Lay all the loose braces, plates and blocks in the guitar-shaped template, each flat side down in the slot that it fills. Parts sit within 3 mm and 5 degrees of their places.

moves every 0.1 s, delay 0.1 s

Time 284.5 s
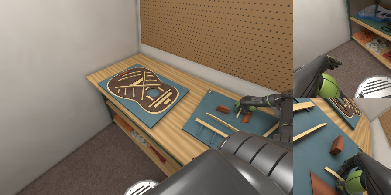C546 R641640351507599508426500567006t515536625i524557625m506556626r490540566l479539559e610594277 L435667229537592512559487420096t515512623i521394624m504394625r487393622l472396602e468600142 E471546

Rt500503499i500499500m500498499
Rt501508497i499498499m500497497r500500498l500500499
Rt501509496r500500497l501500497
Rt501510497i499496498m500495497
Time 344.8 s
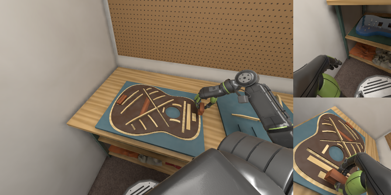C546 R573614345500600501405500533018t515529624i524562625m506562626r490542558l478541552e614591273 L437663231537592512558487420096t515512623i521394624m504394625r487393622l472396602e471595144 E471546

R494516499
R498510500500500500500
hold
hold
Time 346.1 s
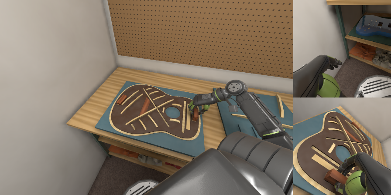C546 R570625344500600502404499529018t515529624i524562625m506562626r490542558l478541552e612594270 L437663231537592512558487420096t515512623i521394624m504394625r487393622l472396602e471595144 E471546

R500502500
R498502501
R499501502
R500500502
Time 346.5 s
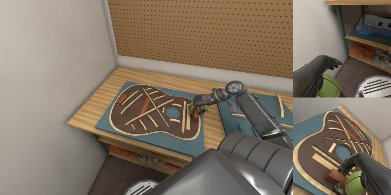C546 R570625344500600502404499529018t515529624i524562625m506562626r490542558l478541552e612594270 L437663231537592512558487420096t515512623i521394624m504394625r487393622l472396602e471595144 E471546

hold
R499501499
hold
hold
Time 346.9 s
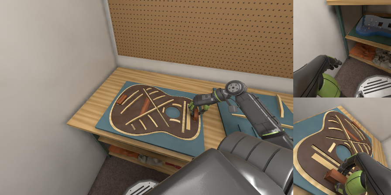C546 R570625344500600502404499529018t515529624i524562625m506562626r490542558l478541552e612594270 L437663231537592512558487420096t515512623i521394624m504394625r487393622l472396602e471595144 E471546

hold
R499502501t500504499i500498500m500498499
R499503501t501500500i500499500m500499500
Rt500498500i500502500m500502500
R499500500t500496500i500504500m500504500
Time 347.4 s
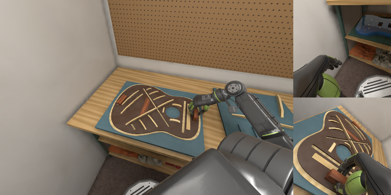C546 R570626344500600502404499529019t515528625i524562626m506562626r490542558l478541552e612595270 L437663231537592512558487420096t515512623i521394624m504394625r487393622l472396602e471595144 E471546

R499498500t500494500i500508500m500508500r500500502l500500502
R499496500t500496500i500506500m500506500r500499504l500500503
R499491500t500499500l500500503
R502487500500501500500t500501500r500500504l501498503
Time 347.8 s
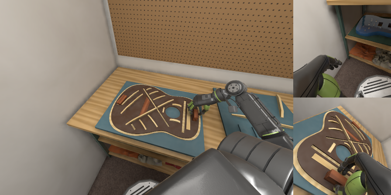C546 R570625344500600502404499529032t515523625i524569626m506569626r490541560l478541554e612594270 L437663231537592512558487420096t515512623i521394624m504394625r487393622l472396602e471595144 E471546

R514483499500506500500l501498503
R527482498500512500500r500500502l500499503
R536487497499516500500r500500502l500500502
R540494497499517500500
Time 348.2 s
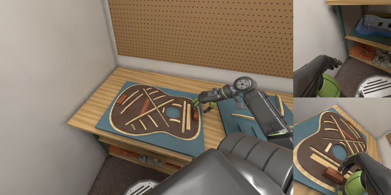C546 R577618343500600502408499538032t515523625i524570626m506570626r490541564l479539558e613594268 L437663231537592512558487420096t515512623i521394624m504394625r487393622l472396602e471595144 E471546

R541498498500518499500r500499501
R541500498500518499500
R541500497500518499500
R542501497500518500500
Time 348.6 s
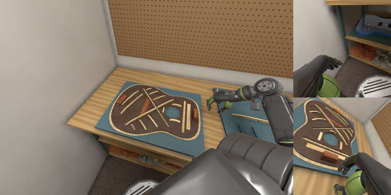C546 R595616342500600501421499561032t515524625i524570626m506570626r491540566l479539559e612595261 L437663231537592512558487420096t515512623i521394624m504394625r487393622l472396602e471595144 E471546

R542501498500518499500
R541500498499518499500e502495491
R540500497499517499500
R541500497500518499500
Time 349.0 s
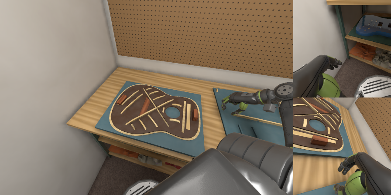C546 R613616340500600501440499580032t515524625i524570626m506570626r491540566l479539559e612595257 L437663231537592512558487420096t515512623i521394624m504394625r487393622l472396602e471595144 E471546

R541501498500518500500
R541500498500518500500
R541500498500518499500
R541500497500518499500
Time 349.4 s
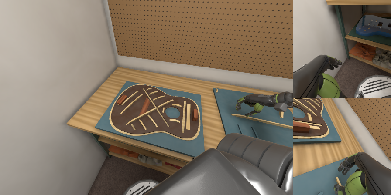C546 R632616339499600500464499593032t515524625i524570626m506570626r491540566l479539559e613594255 L437663231537592512558487420096t515512623i521394624m504394625r487393622l472396602e471595144 E471546

R541500497500518499500
R541500498500518499500
R541500498500518499500
R541501498500518499500
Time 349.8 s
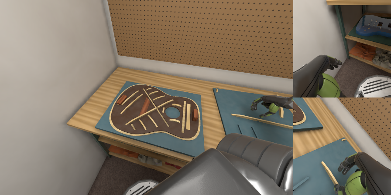C546 R650616337499600500491500600032t515524625i524570626m506570626r491540566l479539559e614592257 L437663231537592512558487420096t515512623i521394624m504394625r487393622l472396602e471595144 E471546

R542502498500518499500
R541504498500517499500
R536508498500515499500
R529512498500513499500
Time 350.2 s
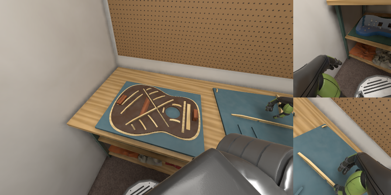C546 R669618336499600500517500598032t515524625i524570626m506570626r491540566l479539559e616588261 L437663231537592512558487420096t515512623i521394624m504394625r487393622l472396602e471595144 E471546

R517515499500508499500
R507514501500504499500
R501509501
hold
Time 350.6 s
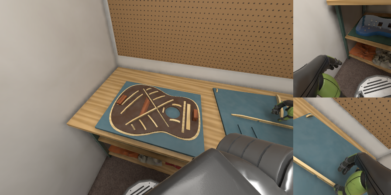C546 R678624335499600500531500595032t515524625i524570626m506570626r491540566l479539559e617587264 L437663231537592512558487420096t515512623i521394624m504394625r487393622l472396602e471595144 E471546

hold
hold
R494505501t500506500i500494500m500494500
R490510501501501500500
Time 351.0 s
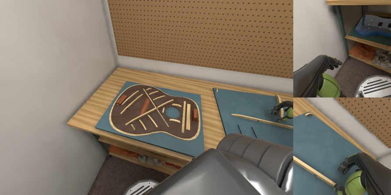C546 R678624335500600500530500595032t515524625i524570626m506570626r491540566l479539559e617587264 L437663231537592512558487420096t515512623i521394624m504394625r487393622l472396602e471595144 E471546

R489514501t500502499i499498499m500498499
R491515501500501499500t500506499i499497499m500497499r500500499l500500499
R494515501t500499500i500499500m500499500r500500501l500500501
R497515500t500503500i500498500m500497500r499500500l501500500
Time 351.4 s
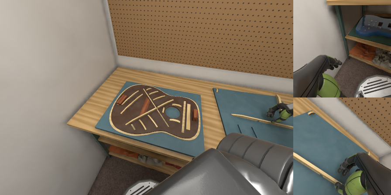C546 R674630335500600500532500595019t515530624i523564625m506564625r491540565l479539559e614592261 L437663231537592512558487420096t515512623i521394624m504394625r487393622l472396602e471595144 E471546

R499512500t500505499i500497500m500497499r500500497l500500498
R499509500t499500500i500500501m500501500r500501500l500499500
Ri500501500m500502500r500500501l500500501
Rt500497501
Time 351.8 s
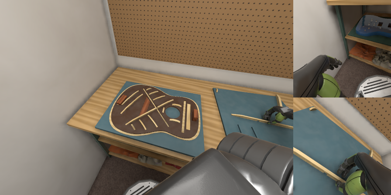C546 R673635335500600500532500595014t515533624i524562625m506562625r490540564l479539558e613594262 L437663231537592512558487420096t515512623i521394624m504394625r487393622l472396602e471595144 E471546

R499500501
hold
Rt500506500i500496500m500496500
hold
Rt500506499i500496500m500496500
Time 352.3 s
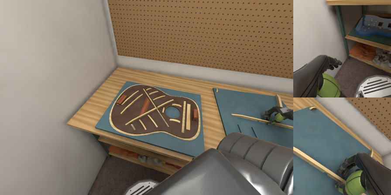C546 R673635335500600500532500595014t515533625i524562625m506562625r490540566l479539559e613594262 L437663231537592512558487420096t515512623i521394624m504394625r487393622l472396602e471595144 E471546

Rt500505500i500496500m500496500
Rt500504500i500496500m500496500
Rt500499500i500495500m500496500
Rt500502499i500499500m500499500
